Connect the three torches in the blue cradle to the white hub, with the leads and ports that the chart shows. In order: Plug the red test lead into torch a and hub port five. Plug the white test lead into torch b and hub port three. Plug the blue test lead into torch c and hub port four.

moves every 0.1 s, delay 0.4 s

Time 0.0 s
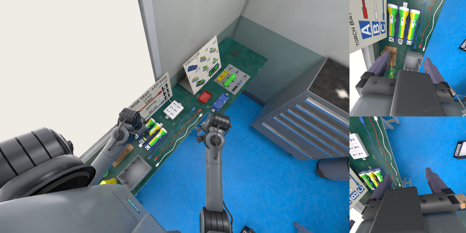C568 R549686299500600500575500434094e538643210 L458686304500600500575500434094e413642227 E542568

hold
R503501496500497499500 L504501501501503500500
R507504491501493497500 L510504503503507499500
R511507485501490496500 L516506504504510499500
R514508479501487495500 L520508505505514500500
R516508477501484495500 L523509507505516500500
R517509476500483496500 L524509507505516500500
R517510477500484496500 L525509507504516500500
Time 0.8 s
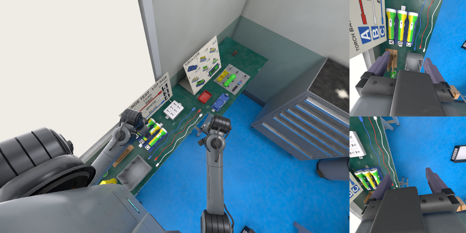C568 R552688295504600501581498441094e540645205 L463688305501600504568502427094e412643228 E542568

R516510477500484496500 L524509506504517500500
R516509476499483496500 L524509505503517501500
R516509476498483497500 L524509506503516501500
R516510476498484497500 L525509507503516501500
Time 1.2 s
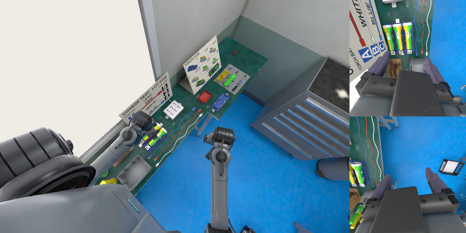C568 R560692284510599504592492463094e543649193 L473692308502599511548508413094e411645236 E542568

R516510475498484497500 L524509506502517502500
R516509476498484498500 L524509506502517503500
R516509477497484498500 L524509506502517503500
R516510476497483498500 L524509506502516503500
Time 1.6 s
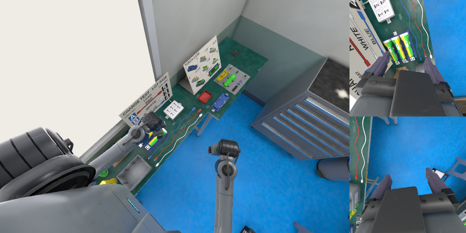C568 R567696274514599505598486488094e543650182 L484696311503599515524514404094e412647245 E542568

R516510475497483498500 L525509505501516503500
R515509475496484498500 L524509505501517503500
R516509476496484498500 L524509506501517503500
R514508479497486499500 L520508505501514503500
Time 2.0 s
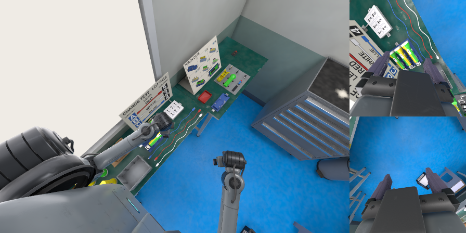C568 R574700263516599505597483515094e542651172 L495700313502599517497517402094e417649255 E542568

R510506484498490499500 L515506504501510502500
R505504491499494499500 L508503502500506501500
L503501501500502500500
hold
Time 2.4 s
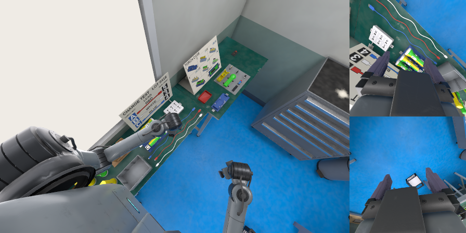C568 R581704252518598504591482539094e540651165 L505704316501598518472518406094e425650263 E542568

hold
hold
B500499502
B502496507
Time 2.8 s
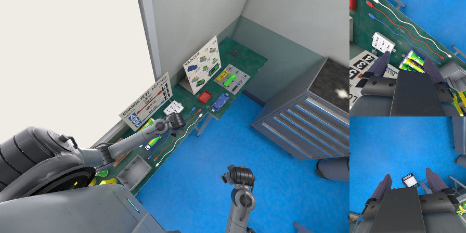C568 R582705250518598504588482544094e540650163 L507705317502598518467518407094e426650264 E542568

B504493513
B505489520
B507486527
B509483534
B511480540
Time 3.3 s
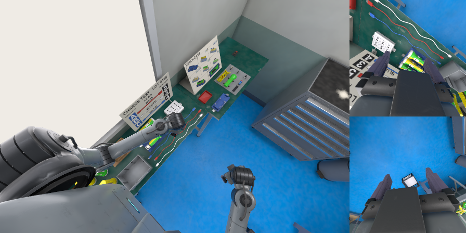C568 R582705251518598504588482544094e542650164 L507705317501598518468518407094e427650263 E542568

B512476545
B513474550
B515471556
B517469561
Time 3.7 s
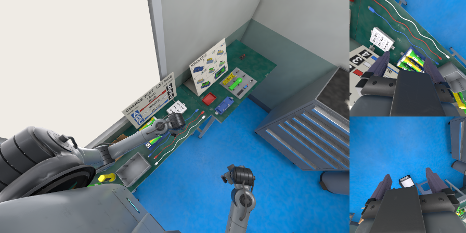C568 R580708250518598504587482545094e542653163 L503708315501598518469518407094e424653259 E542568

B518467565
L501500500 B519465569
B520463572
B521462575
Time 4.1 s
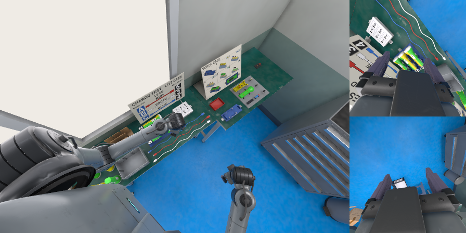C568 R579706252518598505586482548094e544651164 L501706314501598518472518406094e423651257 E542568

B522460578
B523459580
B523459581
B524459582
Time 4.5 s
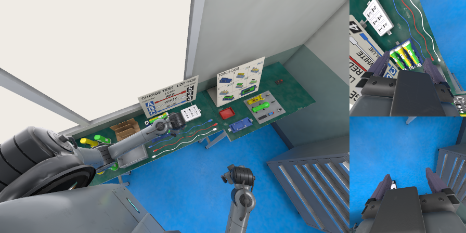C568 R581705253518598505586482548094e548650166 L502705315501598518473518405094e425650256 E542568

B524459582
B523459581
B523459581
B522459580
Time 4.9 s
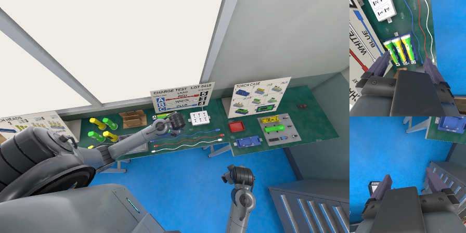C568 R577703254518598505586482548094e544648167 L499703316501598518472518406094e422648258 E542568

B522460578
B521462575
B520464572
B519465569
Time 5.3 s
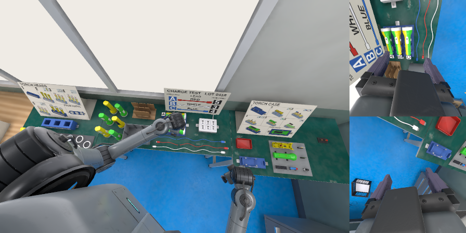C568 R582705251518598505586482548094e549650164 L505705314501598518472518406094e427650256 E542568

B518467565
B517469560
B515471555
B513474550
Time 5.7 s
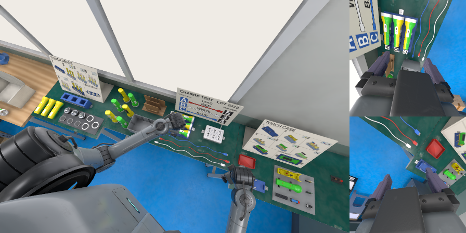C568 R581704254518598505585482549094e548649167 L502704316501598518473518405094e426649256 E542568

B512477545
B511480539
B509483533
B507486526
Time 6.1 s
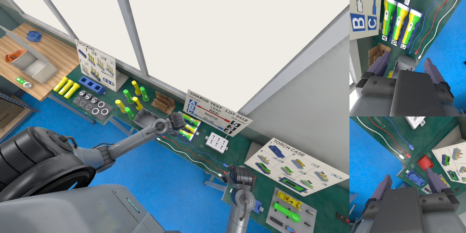C568 R582705251518598505586482547094e546651164 L505705315501598518471518406094e426651258 E542568

B505490520
R500500500 B503493513
B501497506
hold
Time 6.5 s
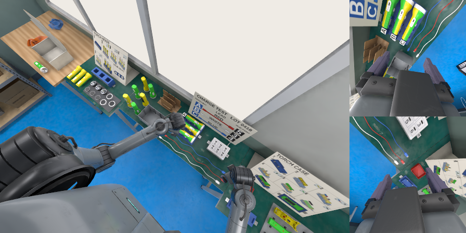C568 R575708249518598504587482546094e536654162 L499708314501598518470518406094e419654259 E542568

hold
hold
hold
R500501500 L500501500
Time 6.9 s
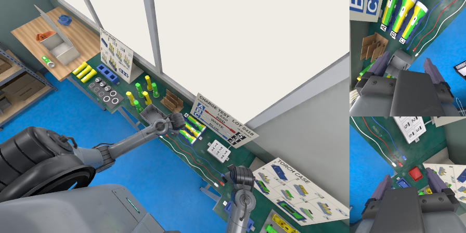C567 R583703250518598504588482544094e541648164 L508703317502598518467518407094e427648264 E542568

R500505500e500505500 L500505500e500505500
R500513500e500514500 L500513500e500514500
R500520500e500520500 L500520500e500520500
R500525500e501521500 L500525500e500521501
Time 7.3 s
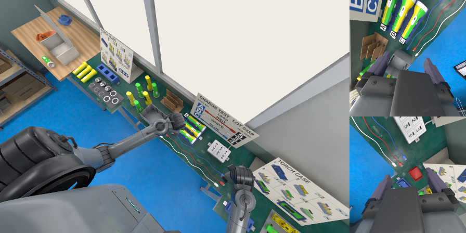C567 R583703250518598504588482543094e541648164 L508703317502598518467518407094e427648265 E542568

R500526500e502520499 L500526500e499520501
R500522500e501520500 L500522500e499520500
R500519500e500520500 L500519500e500520500
R500517500e499520500 L500517500e500520500
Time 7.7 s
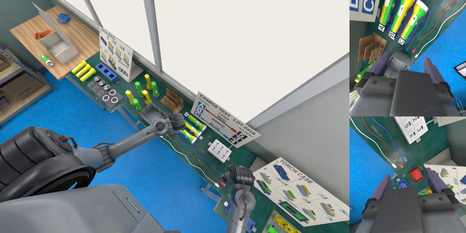C568 R574709249518598504588482544094e532654163 L499709316502598518467518407094e418654264 E542568

R499512500e497519501 L500512500e500519499
Le501511499
hold
hold
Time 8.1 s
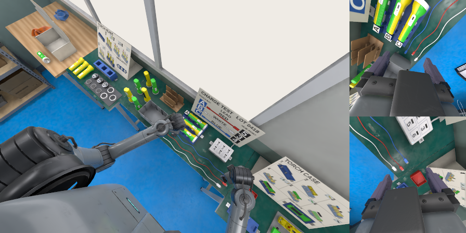C568 R572711245518598504588482543094e531656159 L497712312502598518467518407094e416656260 E542568

hold
hold
E496500
E477500
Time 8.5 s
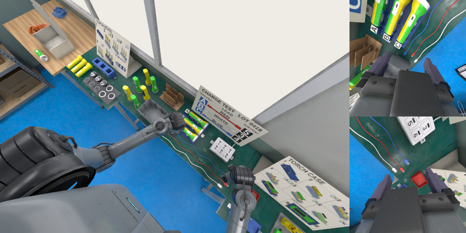C568 R579702245518598504589482542094e536647159 L505702312502598518466518408094e424647261 E542568

E446501
E414502
E391502
E384502
E394502
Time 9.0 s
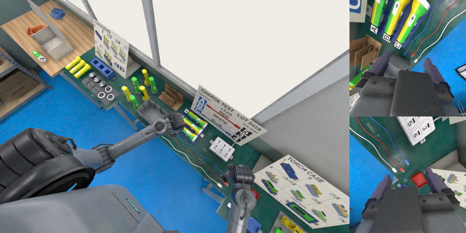C568 R579702245518598504588482543094e537647159 L504702312502598518467518407094e423647260 E539568

E421502
hold
hold
hold
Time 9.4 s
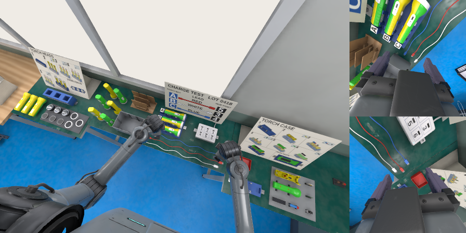C568 R570706278515598511566482573094e563651183 L476706312495598518504518402094e420651234 E509569

hold
hold
hold
hold
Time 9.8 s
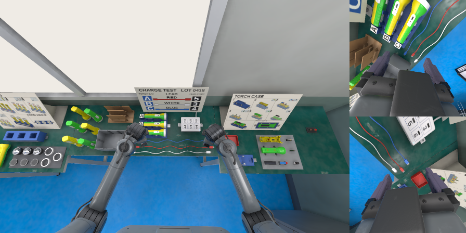C568 R548701300511598515539482590094e572646207 L448701303489598515535518408094e420646211 E500569

R503506498498498496460 L496505498498502504460
R506512496496496491460 L492511495496504509460
R509515494495495488460 L489515494495505512460
R510517493494494487500 L488518492494505513500
R511519492493493486460 L488519491493506514500
R511519493493493486460 L488519492493506514460
